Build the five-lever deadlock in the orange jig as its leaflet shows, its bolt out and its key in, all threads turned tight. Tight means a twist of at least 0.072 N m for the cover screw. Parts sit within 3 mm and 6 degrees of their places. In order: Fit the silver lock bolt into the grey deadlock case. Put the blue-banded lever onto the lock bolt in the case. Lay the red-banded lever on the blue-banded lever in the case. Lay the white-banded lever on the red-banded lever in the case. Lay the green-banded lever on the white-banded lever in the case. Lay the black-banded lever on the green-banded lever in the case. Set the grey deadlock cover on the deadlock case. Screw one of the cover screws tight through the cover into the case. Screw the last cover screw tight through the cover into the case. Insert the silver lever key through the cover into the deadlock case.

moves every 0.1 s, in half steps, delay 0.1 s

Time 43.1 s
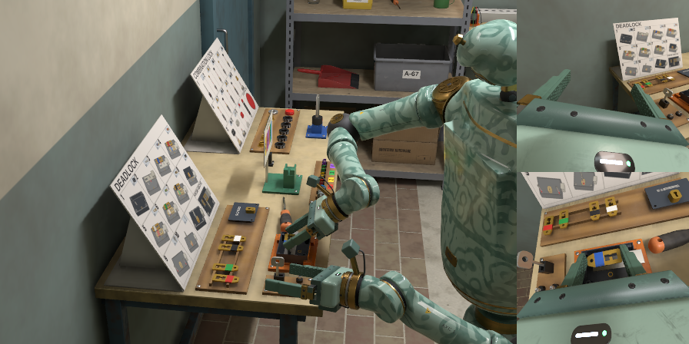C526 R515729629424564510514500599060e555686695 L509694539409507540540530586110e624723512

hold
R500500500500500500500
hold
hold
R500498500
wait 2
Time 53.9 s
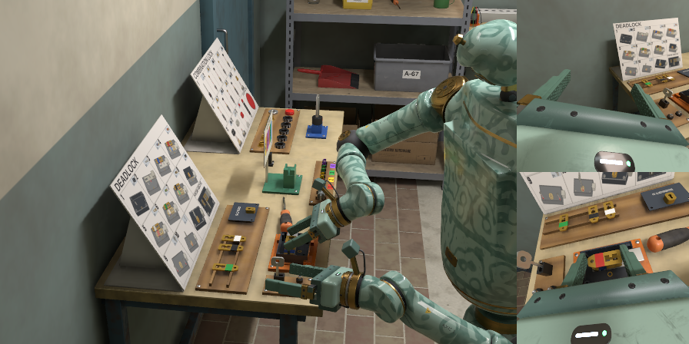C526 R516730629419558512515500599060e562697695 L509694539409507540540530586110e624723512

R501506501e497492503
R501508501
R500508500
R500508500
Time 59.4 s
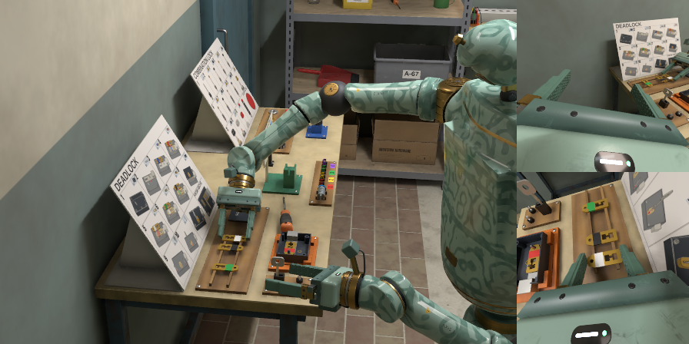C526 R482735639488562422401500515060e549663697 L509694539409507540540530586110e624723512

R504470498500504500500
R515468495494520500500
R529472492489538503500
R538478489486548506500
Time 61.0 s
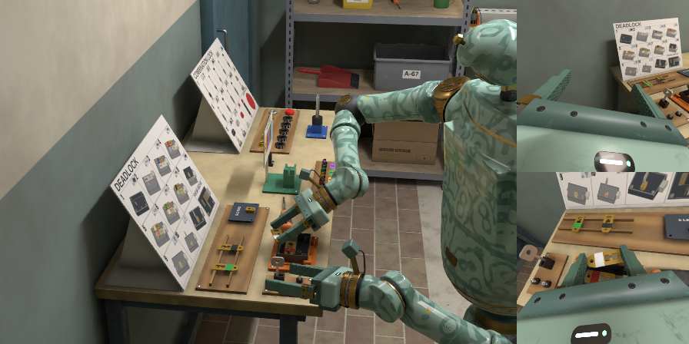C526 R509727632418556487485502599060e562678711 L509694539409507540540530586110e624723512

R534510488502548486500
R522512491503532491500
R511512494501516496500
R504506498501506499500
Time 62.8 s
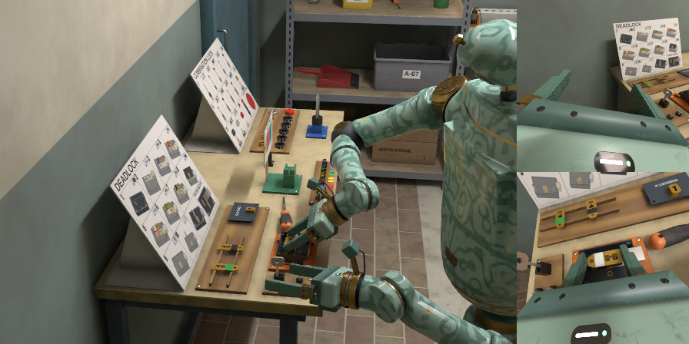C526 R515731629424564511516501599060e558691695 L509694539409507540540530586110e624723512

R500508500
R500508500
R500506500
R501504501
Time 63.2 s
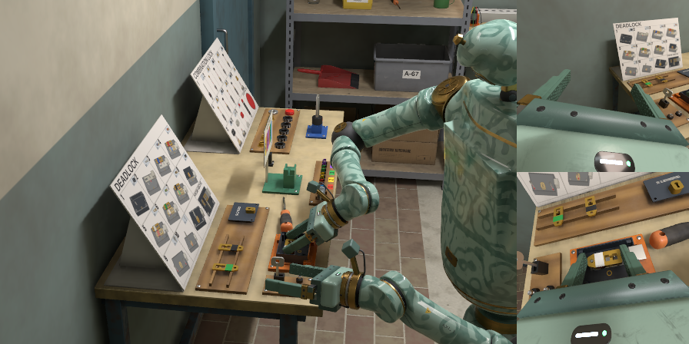C526 R515733629424564512516501599060e559692695 L509694539409507540540530586110e624723512

hold
hold
R501500499
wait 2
R500500500500500500510
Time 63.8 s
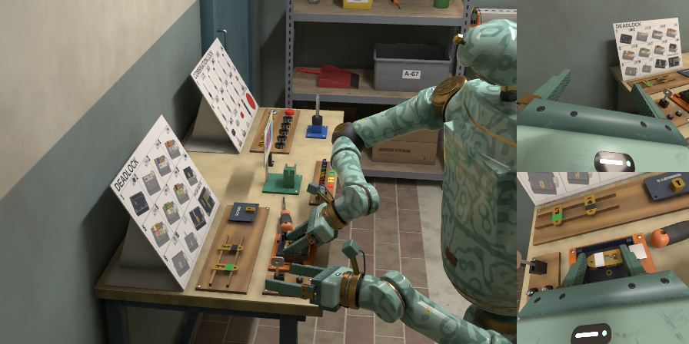C526 R515734629424563511516501599060e559692695 L509694539409507540540530586110e624723512

R500500500500500500506
hold
hold
R501488501
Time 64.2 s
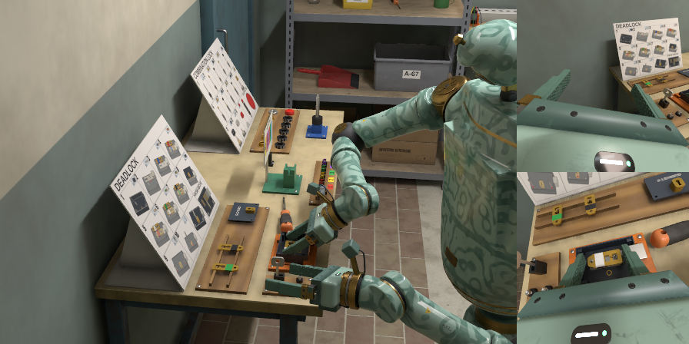C526 R515734629424563512516501599066e559692695 L509694539409507540540530586110e624723512

R501472501
R496460496500494503500
R486456489500482506500
R474462484499468510500
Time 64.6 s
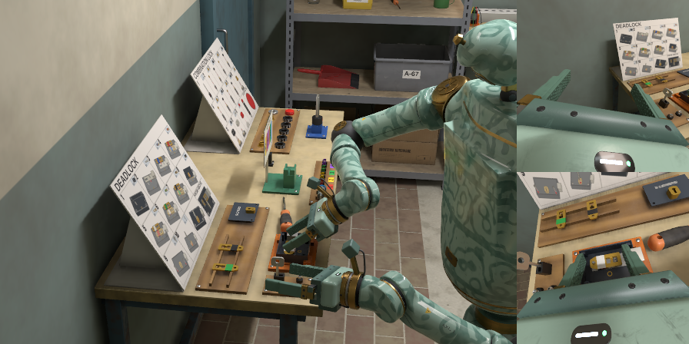C526 R515729629423563510514501599066e558690695 L509694539409507540540530586110e624723512

R465480481499458513500
R460492476498450514500
R458498474496448513500
R458498474496448510500
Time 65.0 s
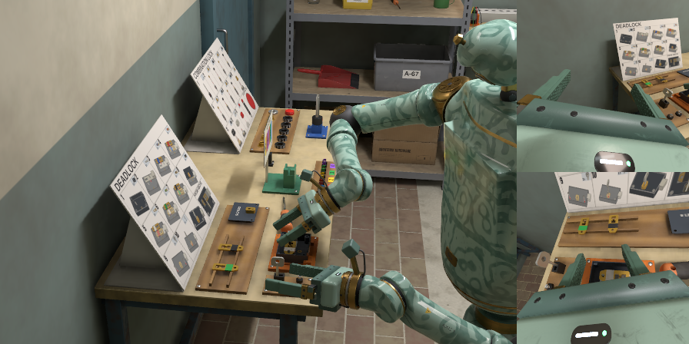C526 R508724625418556487485502599066e558681703 L509694539409507540540530586110e624723512

R460500476496446510500
R460500476496446507512
R460500476497446503500
R458500474499446501500
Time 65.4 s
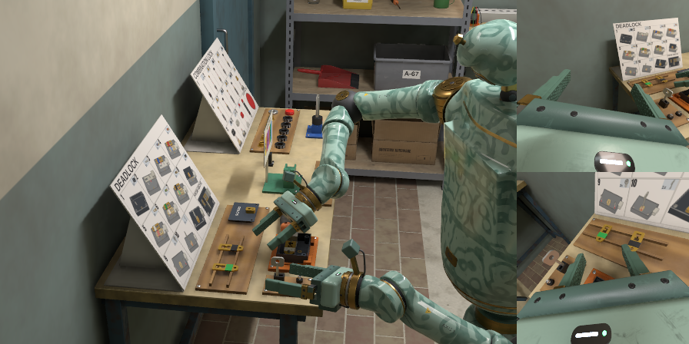C526 R499724619426550455449502586071e559673709 L509694539409507540540530586110e624723512

R457500476503446500500
R457502476504446498500
R457500476506446497500
R455506477508448497500
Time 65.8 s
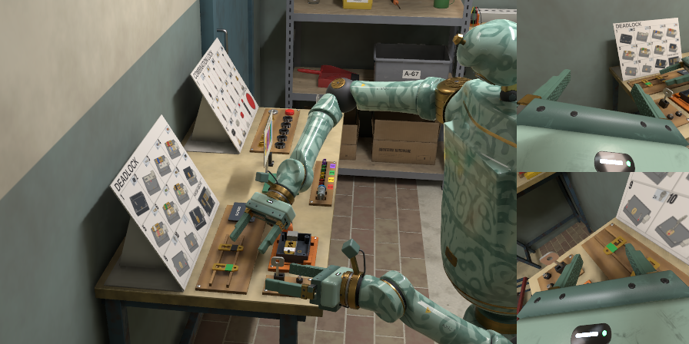C526 R490724613449550430419501559078e553663705 L509694539409507540540530586110e624723512

R457514479510450498500
R465520478508454497500e469518405
R473520482508464497500e479540417
R483514489507476498500
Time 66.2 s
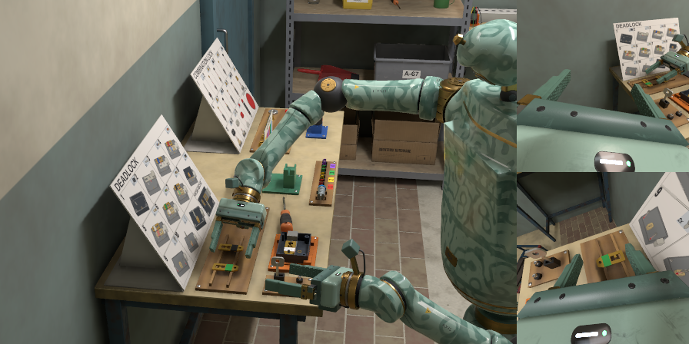C526 R481727608479555419403500525078e544658685 L509694539409507540540530586110e624723512

R493506496
hold
hold
hold
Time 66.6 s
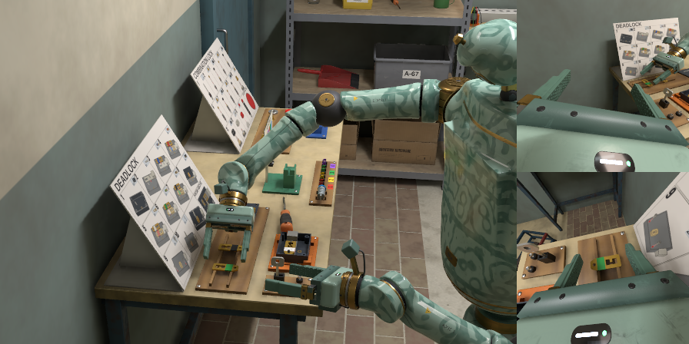C526 R478730607488558419401500514078e543662677 L509694539409507540540530586110e624723512

hold
R503510500
R504520501499502499500
R504524501
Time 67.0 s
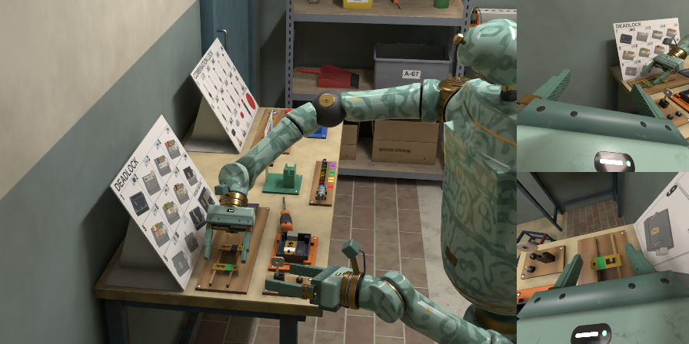C526 R479731607488557419401500515078e543663677 L509694539409507540540530586110e624723512

R501520501
R503514500499500501500
R501504499499500501472
hold
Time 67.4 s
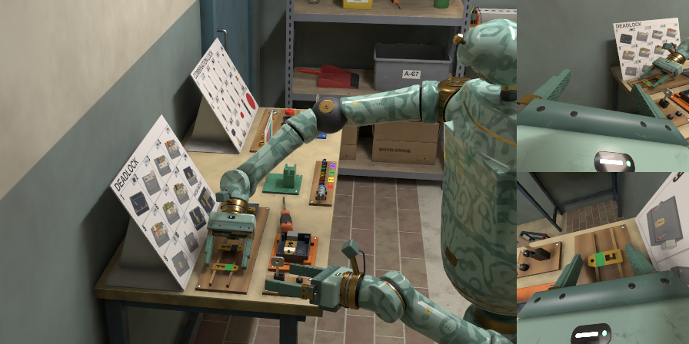C526 R479735607487557419401500516077e543667676 L509694539409507540540530586110e624723512

R500500500
hold
R501498501
R501484501
R503470503500504500500
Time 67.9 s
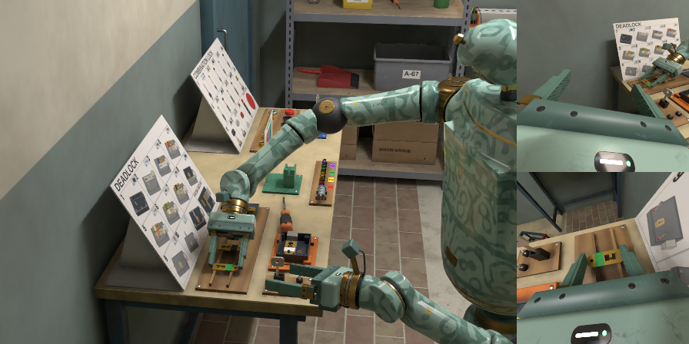C526 R479735607487557418401500516060e543667676 L509694539409507540540530586110e624723512

R516468509497520500500
R530470517493536502500
R542476523492546503500
R545486523492550503500
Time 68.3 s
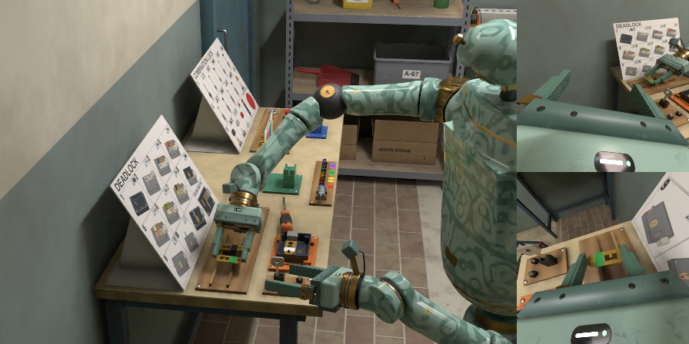C526 R483728609472554421406500534060e547659693 L509694539409507540540530586110e624722512

R547494523492550503500
R545498523493550504500
R543498524496552504500
R542498526499552504500
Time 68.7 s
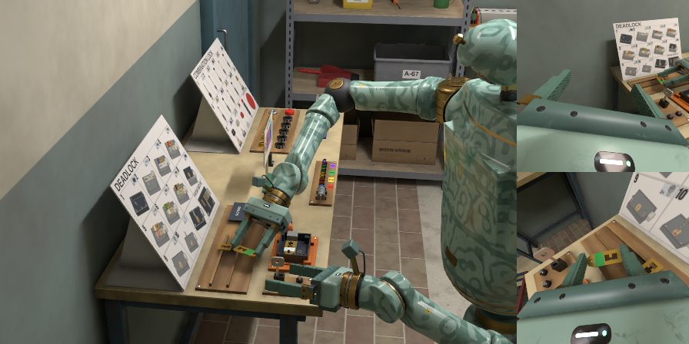C526 R491727614446550432422501563060e554665705 L509694539409507540540530586110e624722512

R543498524500552503500
R542498526500552500500
R542498526501554499500
R540500524503554497500
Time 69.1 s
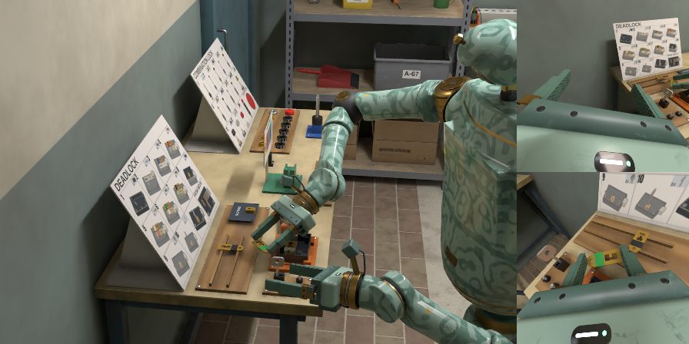C526 R500727620424549458452501588060e560676709 L509694539409507540540530586110e624723512

R542502523503552494500
R542502523504552493500
R542506523504552493500
R540512521503550491500
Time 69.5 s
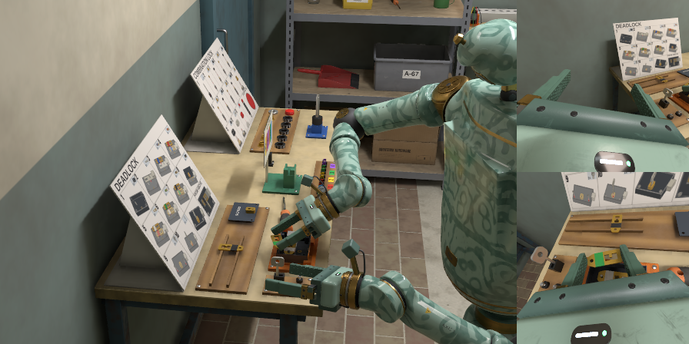C526 R509727626416554490489501599060e560687702 L509694539409507540540530586110e624723512

R527514515500534494500
R514514505500518497500
hold
hold
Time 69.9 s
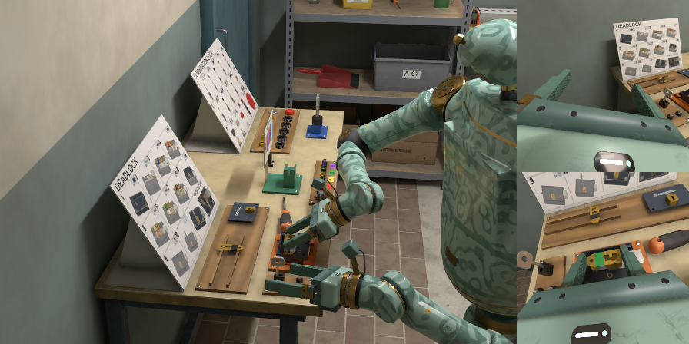C526 R515730629419557512515501599060e563697695 L509694539409507540540530586110e624723512

R500500500
hold
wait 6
R503500500499500499500
R501504501
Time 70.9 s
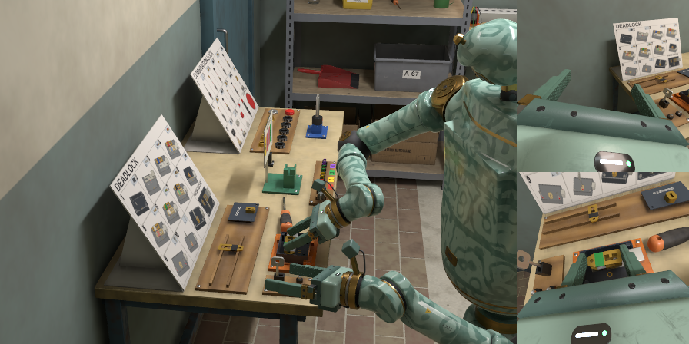C526 R516730629419558512515500599060e563697695 L509694539409507540540530586110e624723512

R501506501
R500508500
R501508499
R500508500
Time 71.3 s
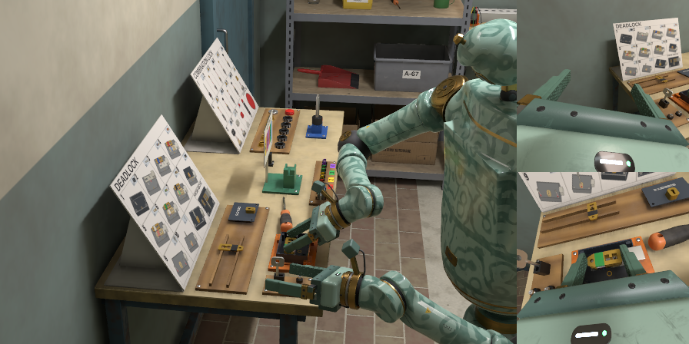C526 R516732629420558512516501599060e563698695 L509694539409507540540530586110e624723512

hold
R501502501
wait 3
R500500500500500500510
R500500500500500500506
hold
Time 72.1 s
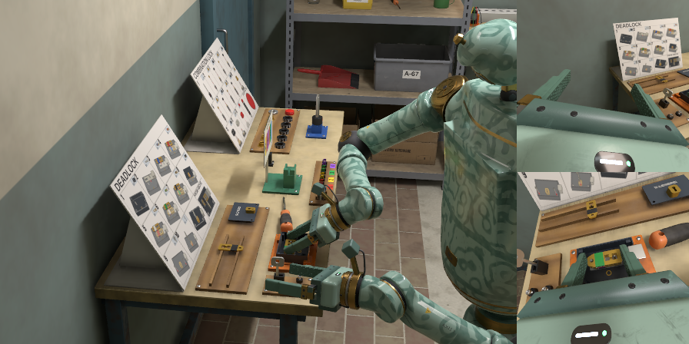C526 R516733630420558512516501599060e563698695 L509694539409507540540530586110e624723512

hold
hold
hold
R501492499
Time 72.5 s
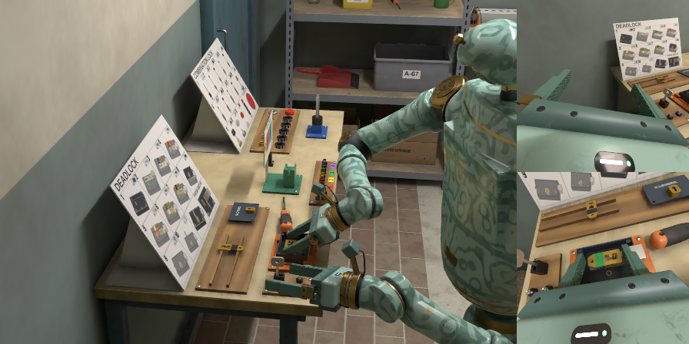C526 R516733630420558512516501599066e563698695 L509694539409507540540530586110e624723512

R501476499
R496462502500494503500
R484458502500482506500
R475468501502468507500
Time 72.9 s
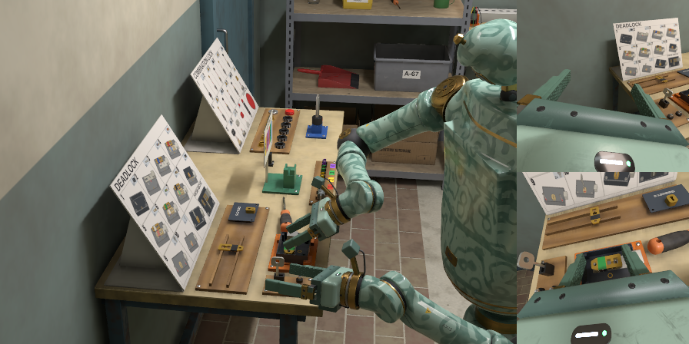C526 R515728629418557509512501599066e563696696 L509694539409507540540530586110e624723512

R467480500500458508500
R463492501500450508500
R463498501500448508500
R465500500499448507500
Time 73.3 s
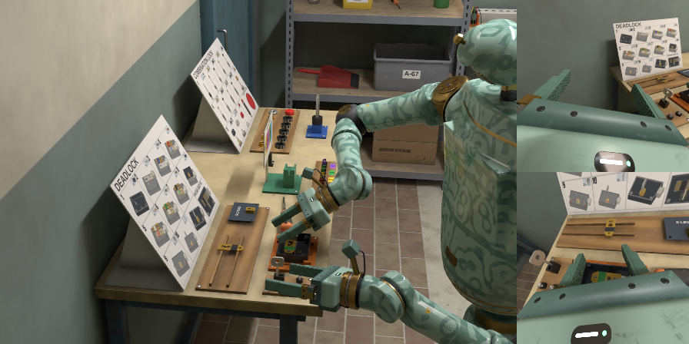C526 R508724629416552483480500598066e562684707 L509694539409507540540530586110e624723512

R463500498499446504500
R462500500499446501512
R463500501500446500500
R463500501501446499500
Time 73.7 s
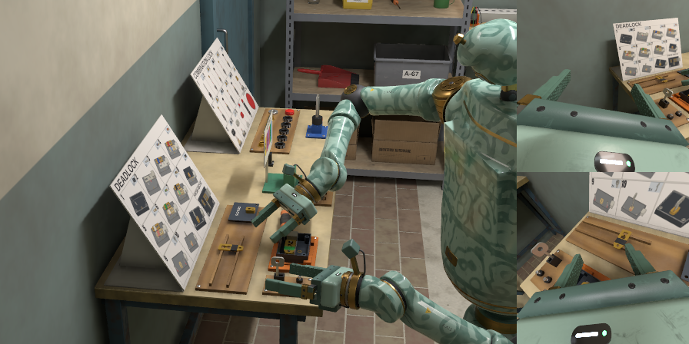C526 R499724629428549452445500583078e566673717 L509694539409507540540530586110e624723512

R463500501503448497500
R460500501504448496500
R460500501507450496500
R459502503510450495500e444438428
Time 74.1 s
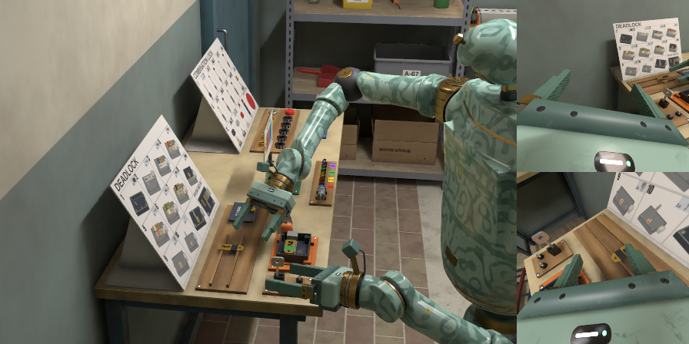C526 R491724629452552429417499556078e560660714 L509694539409507540540530586110e624723512

R460512501511450494500e447478420
R468524502513454493500e455514422
R473524499511462494500e467532430
R483518501507474496500e477536448
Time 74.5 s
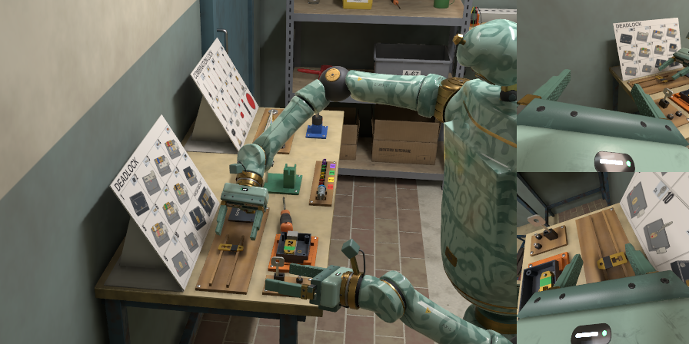C526 R483728629481559422403499523078e549654698 L509694539409507540540530586110e624723512

hold
R499500501500498500500
hold
hold
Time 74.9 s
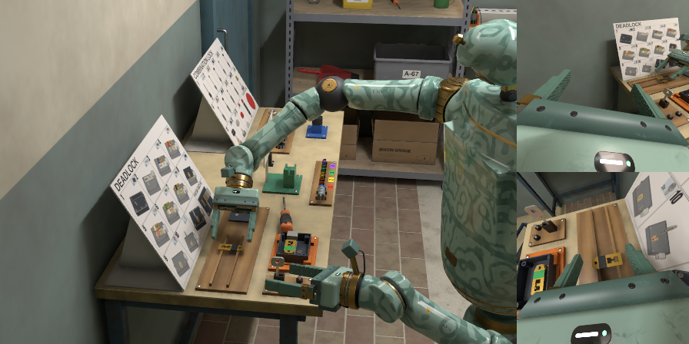C526 R481730629488561421401500515078e546658692 L509694539409507540540530586110e624723512

R501500499
hold
hold
R500510500
R500520497
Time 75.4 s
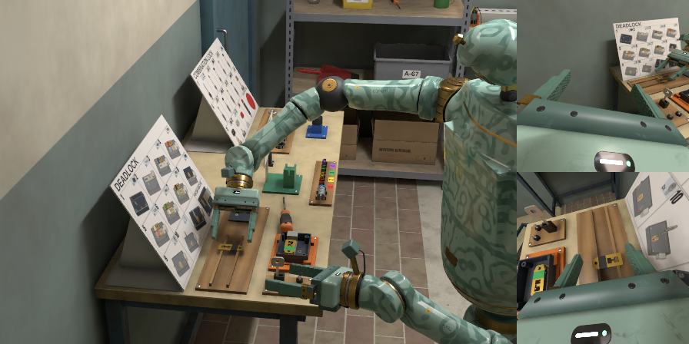C526 R481730629488561421401500515078e546658692 L509694539409507540540530586110e624723512

R498524496
R499520499499500501500e501528496
R500514500
R501506501500500500472
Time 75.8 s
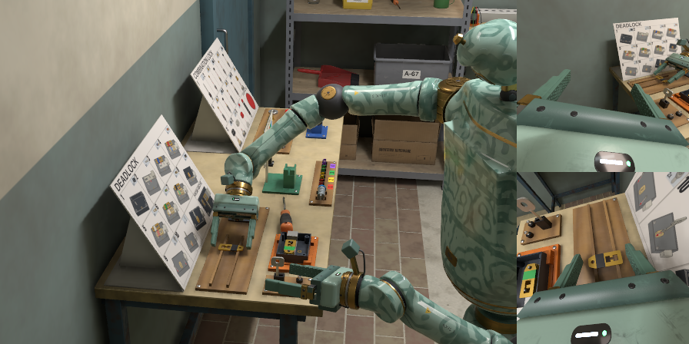C526 R481735628488560421401500515078e546663690 L509694539409507540540530586110e624723512

hold
hold
hold
R500496500
R501484499
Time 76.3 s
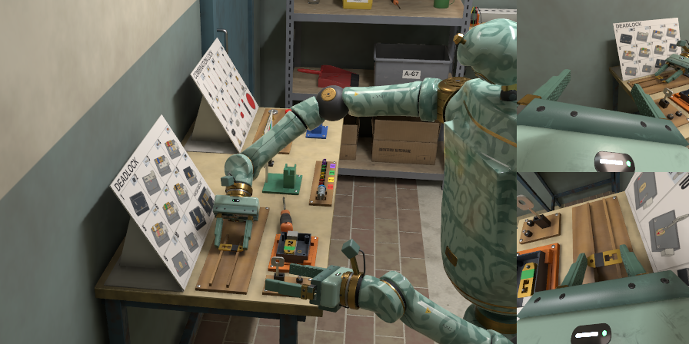C526 R481735628488561421401500515060e546664690 L509694539409507540540530586110e624722512

R504470498497504500500e508486527
R516466501493522502500
R530468503489538503500
R540476502487546505500
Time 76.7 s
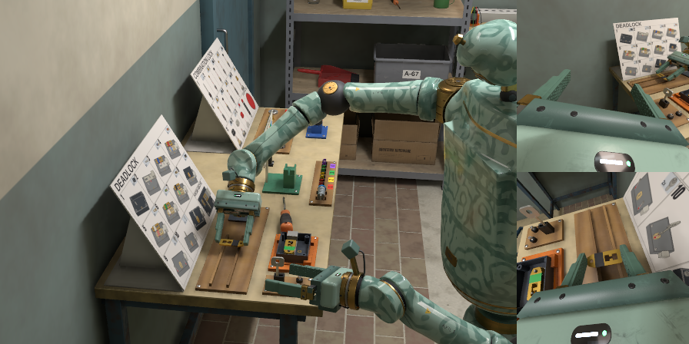C526 R482731628482559421402500522060e549661697 L509695539409507540540530586110e624723512

R542486499487550505500
R541494497490552505500
R541498500493552504500
R542500502496552504500
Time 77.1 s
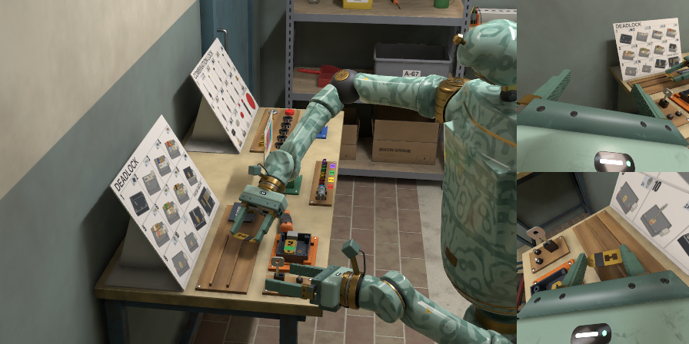C526 R490727628452552429417500556060e558661712 L509694539409507540540530586110e624723512

R541498500499552504500e526550516
R541498500500552503500e513546501
R538498503500552500500e497542480
R538498500503554497500e485544467
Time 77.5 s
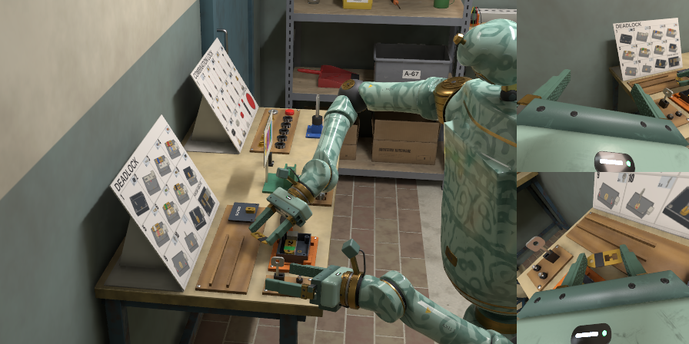C526 R499727629428550451444501583060e564670716 L509694539409507540540531586110e624722512

R538498500504552496500e479546455
R538500500504552493500
R538502500504552490500
R538506500502552489500
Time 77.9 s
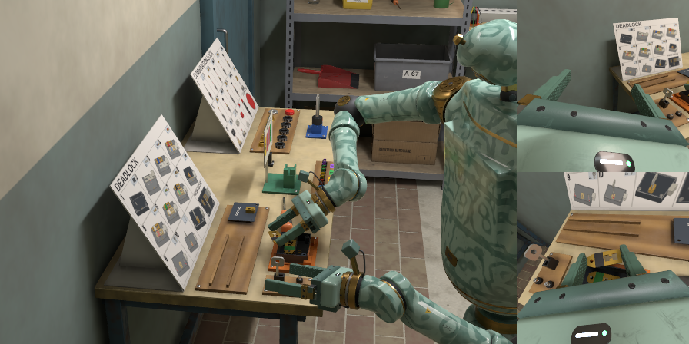C526 R508727629417554483480501598060e560679708 L509694539409507540540530586110e624723512

R534510499502548489500
R524512498501532493500
R513512498501516496500
hold
